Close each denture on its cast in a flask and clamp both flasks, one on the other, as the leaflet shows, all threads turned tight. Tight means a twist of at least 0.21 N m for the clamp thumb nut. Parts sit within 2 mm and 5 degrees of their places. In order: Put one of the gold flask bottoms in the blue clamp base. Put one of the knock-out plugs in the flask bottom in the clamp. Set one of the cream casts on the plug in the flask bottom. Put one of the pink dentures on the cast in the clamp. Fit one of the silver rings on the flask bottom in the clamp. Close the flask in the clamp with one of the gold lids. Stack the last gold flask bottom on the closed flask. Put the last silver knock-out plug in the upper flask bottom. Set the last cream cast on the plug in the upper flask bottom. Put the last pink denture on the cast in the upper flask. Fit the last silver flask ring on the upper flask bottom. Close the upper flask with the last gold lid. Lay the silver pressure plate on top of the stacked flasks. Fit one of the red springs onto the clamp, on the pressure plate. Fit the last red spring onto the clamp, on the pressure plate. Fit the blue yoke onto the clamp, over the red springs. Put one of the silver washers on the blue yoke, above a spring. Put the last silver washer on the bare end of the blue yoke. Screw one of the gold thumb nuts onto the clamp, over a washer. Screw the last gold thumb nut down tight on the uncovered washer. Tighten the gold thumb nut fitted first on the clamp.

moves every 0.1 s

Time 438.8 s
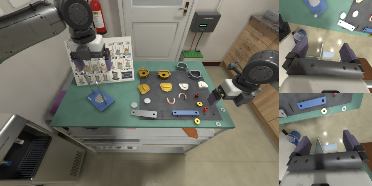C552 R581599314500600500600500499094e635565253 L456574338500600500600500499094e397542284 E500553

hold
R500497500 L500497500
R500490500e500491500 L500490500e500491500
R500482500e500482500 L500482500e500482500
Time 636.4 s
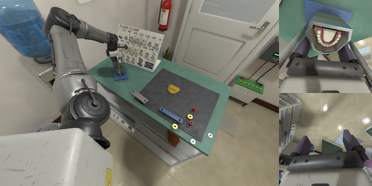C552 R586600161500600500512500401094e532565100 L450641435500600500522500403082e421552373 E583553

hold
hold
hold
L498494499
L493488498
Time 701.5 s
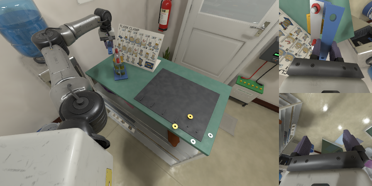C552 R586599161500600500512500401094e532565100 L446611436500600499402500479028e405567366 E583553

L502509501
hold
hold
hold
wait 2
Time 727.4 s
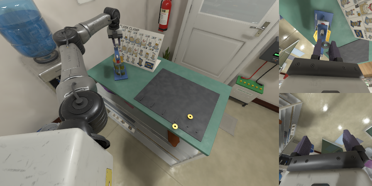C552 R586599161500600500512500401094e532565100 L457611447501600499599499516024e420570375 E583553

L489504513501501501500
L496503506
hold
L501500500500500500500
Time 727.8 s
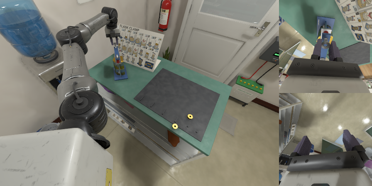C552 R586599161500600500512500401094e532565100 L453612452500600500599500515024e422570376 E583553

hold
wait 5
L500502500
L501504500
L501506500
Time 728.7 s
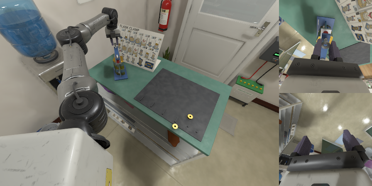C552 R586599161500600500512500401094e532565100 L453613452500600500599500515024e422570376 E583553

L501508500
L500511500
L500513500
L500511500
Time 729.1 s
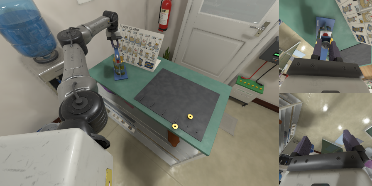C552 R586599161500600500512500401094e532565100 L453617452500600500599500515024e422571376 E583553

L500509500
L500505500
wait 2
L500500500500500500513
hold
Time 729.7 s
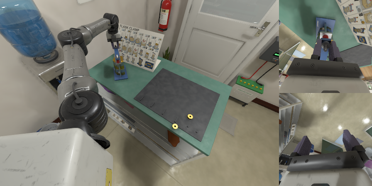C552 R586599161500600500512500401094e532565100 L453620452500600500599500515024e422571376 E583553

hold
hold
hold
hold
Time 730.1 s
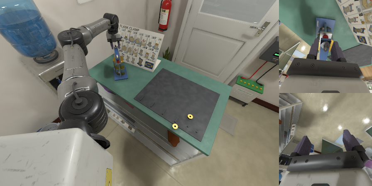C552 R586599161500600500512500401094e532565100 L453620452500600500599500515037e422571376 E583553

hold
hold
L500494500
L500486499
L503475496
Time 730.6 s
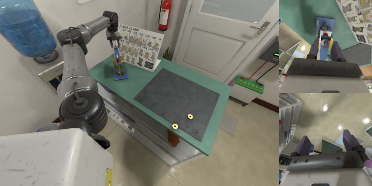C552 R586599161500600500512500401094e532565100 L453616451500600500599500515037e422570376 E583553

L507468490500500500509e493494496
L517476476e484496491
L527490463501500499500e478500489
L533502454e477502487
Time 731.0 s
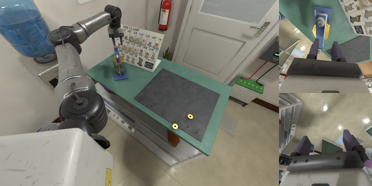C552 R586599161500600500512500401094e532565100 L462608439500600502599499515041e416568373 E583553

L535508451501500499500e482502490
L535510450e488502493
L535511450500500499500e493502496
L535512450500500499500e495503497
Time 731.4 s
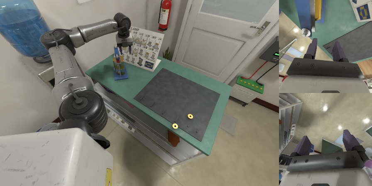C552 R586599161500600500512500401094e532564100 L475611421501600503599499515046e410569369 E583553

L536512450501500499500e501503501
L536513450
L537513450500501499500
L536515450500501499500
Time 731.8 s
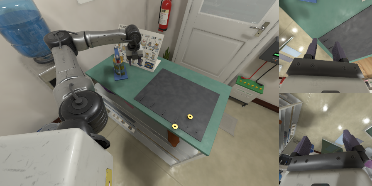C552 R586600161500600500512500401094e532565100 L492618397502600505599498514046e412570371 E583553

L535514450501500499500e520505511
L535515450
L536515450500500499500
L535516451500500499500
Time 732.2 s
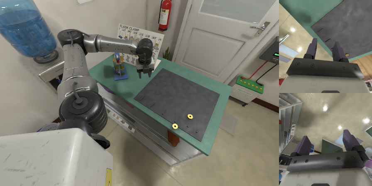C552 R586599161500600500512500401094e532565100 L507624375503600507599497514046e423571376 E583553

L535517452501500499500
L535517452
L535517452501501499500
L534518452
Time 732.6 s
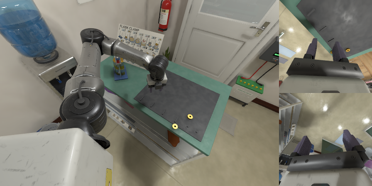C552 R586599161500600500512500401094e532565100 L520630357503600509599496514046e443573382 E583553

L534519452
L534519453501500499500
L534518453
L532519455e563513492
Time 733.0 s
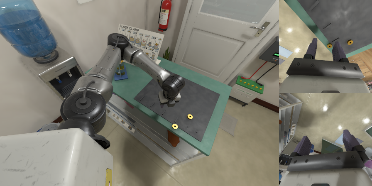C552 R586599161500600500512500401094e532565100 L537640334504599510599495514046e471579383 E583553

L530520457501500500500e562512487
L528520462
L524522466501501499500
L518526474
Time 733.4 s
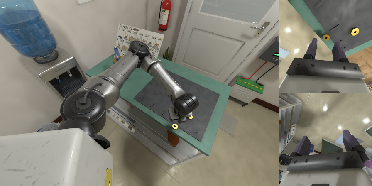C552 R586599161500600500512500401094e532565100 L548649318505599512599494513046e495585377 E583553

L513528481
L507523490
L502516497
L500509501
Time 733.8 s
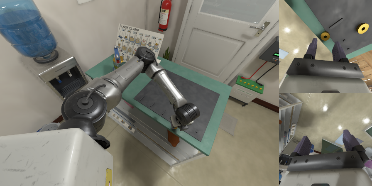C552 R586599161500600500512500401094e532565100 L551658314505599512599494513046e502590372 E583553

hold
hold
hold
hold
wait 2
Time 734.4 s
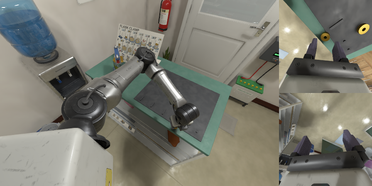C552 R586599161500600500512500401094e532565100 L551658314505599512599494513046e502591372 E583553

L500506501500500499500
L500512502500500498500
L500519503500500498500
L501522504500500498500
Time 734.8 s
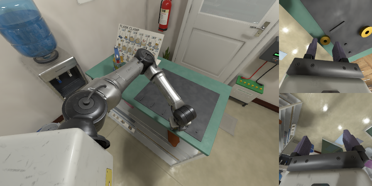C552 R586599161500600500512500401094e532565100 L551664315507599512599491513046e501593372 E583553

L501520503
L501514502
L500508501
hold
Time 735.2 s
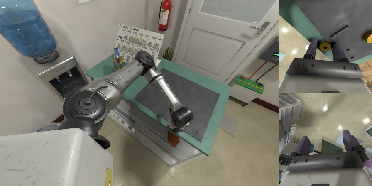C552 R586599161500600500512500401094e532565100 L551670316508599512599491513046e501595372 E583553

hold
L500500500500500500460
L501500500500500500460
L500500500500500500460e503497499
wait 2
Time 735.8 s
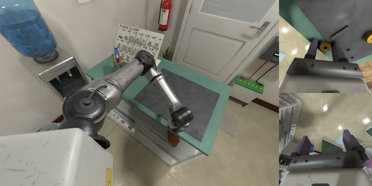C552 R586599161500600500512500401094e532565100 L551670316508599512599490513040e501594372 E583553

L500500499500500500460
hold
L500500500
hold
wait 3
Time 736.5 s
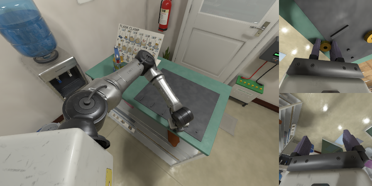C552 R586599161500600500512500401094e532565100 L551670316508599512599490513030e501594372 E583553

L500493500
L500485501500499500500
L497472504500495500500
L493463509500489500500
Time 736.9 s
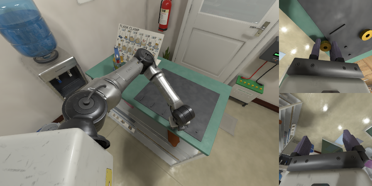C552 R586599161500600500512500401094e532565100 L550663317508599512598490516030e500592373 E583553

L486462516500479500500
L480466522499470501500
L477473526499465501500
L476478527499463500500
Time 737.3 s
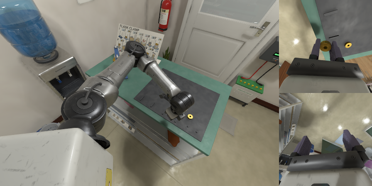C552 R586599161500600500512500401094e532565100 L543648325502599513584491554030e488585379 E583553

L475481528499462500500
L474482528499461501500
L474483528499461500500
L474483528499461500500
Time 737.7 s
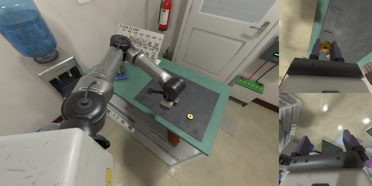C552 R586599161500600500512500401094e532565100 L533641336496599511547492588030e471580383 E583553

L474483528499460500500
L475483528499460500500
L475483528500461499500
L476483528500461499500
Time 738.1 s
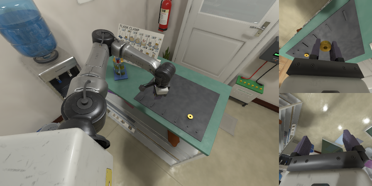C552 R586599161500600500512500401094e532565100 L522634348492600505489494599030e452574383 E583553

L475483528500461499500e459493494
L475483528500461499500e459496492
L475484528500461499500
L476484528500461499500
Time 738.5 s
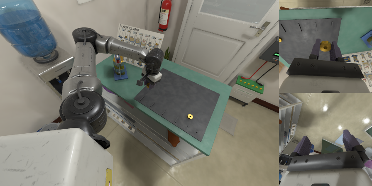C552 R586599161500600500512500401094e532565100 L510625362492600500430495571030e434571380 E583553

L476484528500461499500
L476484528500461499500e468496487
L476485528501460500500e470498487
L476486528501461500500e472498487
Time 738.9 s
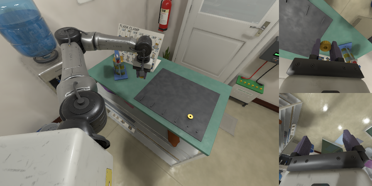C552 R586599161500600500512500401094e532564100 L499618374495600496402496519030e420568375 E583553

L475487529501461500500e475497487
L476488529501461499500e477496487
L476489529501461499500e481497488
L476489529501461500500e483497489
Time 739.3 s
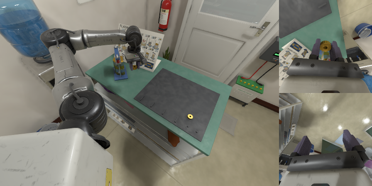C552 R586599161500600500512500401094e532565100 L489613387499600495408497461030e410567369 E583553

L476490529501461500500e485499490
L475492529502461500500e488498491
L475494528502460501500e490495492
L475496529501460501500e493495494
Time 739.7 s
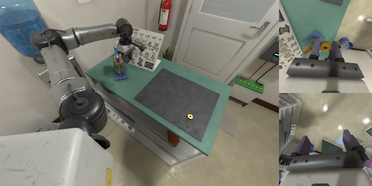C552 R586600161500600500512500401094e532565100 L479610398501600497440498420030e404566365 E583553

L476497529501461501500e494496495
L476499528501462501500e494497495
L476500527501463501500e497496497
L477501526501465501500e498497498
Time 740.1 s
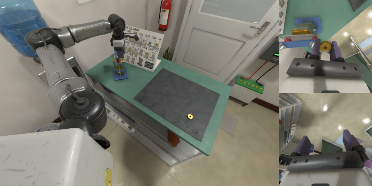C552 R586599161500600500512500401094e532565100 L468609412501600498502498400030e402565363 E583553

L480501524501468501500e499498499
L483502520501472501500e500499500
L488505514501480501500
L493506508501489500500
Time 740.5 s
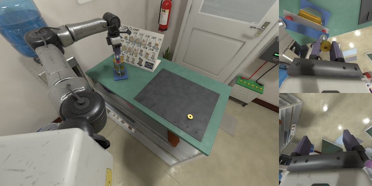C552 R586600161500600500512500401094e532565100 L460611421500600500542500409030e402564363 E583553

L497503503500496500500
L499501501500499500500
hold
hold
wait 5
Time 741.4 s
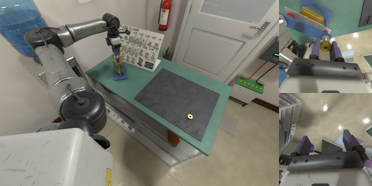C552 R586599161500600500512500401094e532565100 L459612421500600500545500411030e402564363 E583553

L501501500
L501503500
L501505500
L500506500
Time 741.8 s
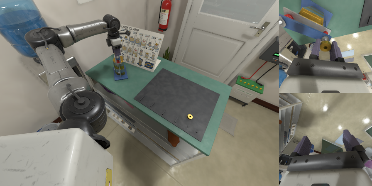C552 R586599161500600500512500401094e532565100 L460613421500600500545500411030e402565363 E583553

L500508500
L500509500
L500508500
L500505500
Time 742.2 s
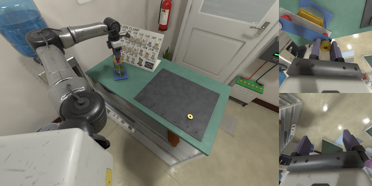C552 R586599161500600500512500401094e532565100 L460617421500600500545500411030e402565363 E583553

hold
hold
L500502500500525500500e500503500
L500502500500549500500e500507501
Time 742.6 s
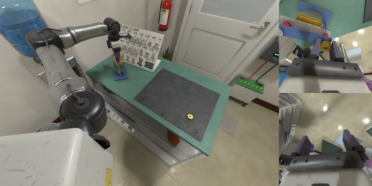C552 R586599161500600500512500401094e532565100 L460617421500600500532500405029e402565363 E583553

L500501500500559500500
L500501500500560500500e500502500
L500501500500560500500
L500501500500559500500e500503500
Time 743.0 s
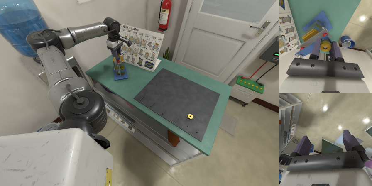C552 R586599161500600500512500401094e532565100 L460616421500600500438500422029e402566363 E583553

L500501501500559500500e500506501
L500501501500560500500
L500501501500560500500e500502500
L500501501500560500500
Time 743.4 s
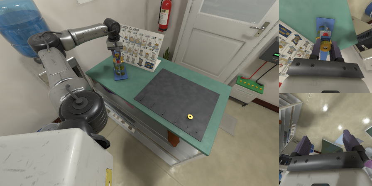C552 R586600161500600500512500401094e532564100 L459617421500600500400500499029e402568363 E583553

L500501501501560500500e500503500
L500501501500559500500
L500501501500559500500e500503500
L501501501500560499500
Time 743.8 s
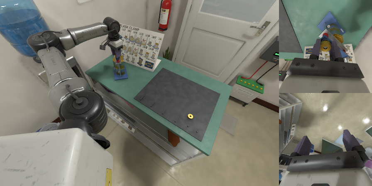C552 R586598161500600500512500401094e532564100 L459616421500600500436500577029e402568363 E583553

L501501501500560499500e500505501
Re500498500 L501501501500560499500
L501501501500560499500
L501501501500560500500
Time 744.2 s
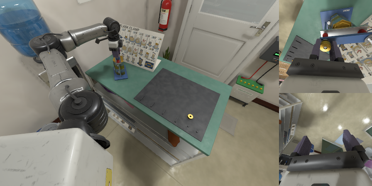C552 R586599161500600500512500401094e532564100 L459616421500600500521500598029e402571363 E583553

L501501501500559500500
L502501501500559500500e501501501
L502501501500560500500
L502501500500560500500e501502501
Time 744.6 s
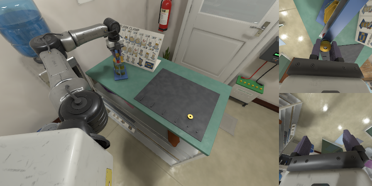C552 R586599161500600500512500401094e532565100 L459617422500600500589500545029e402571363 E583553

L501501500500560500500
L501501500500559500500e501502501
L501501500500559500500
L501502500500556500510e501502501
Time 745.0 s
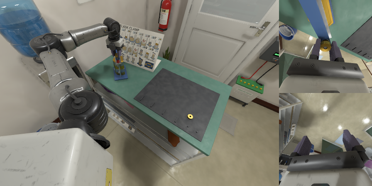C552 R586599161500600500512500401094e532564100 L459617422500600500592500460029e402571363 E583553

L501502500500535500500
hold
L501501500500502500500
L500501500
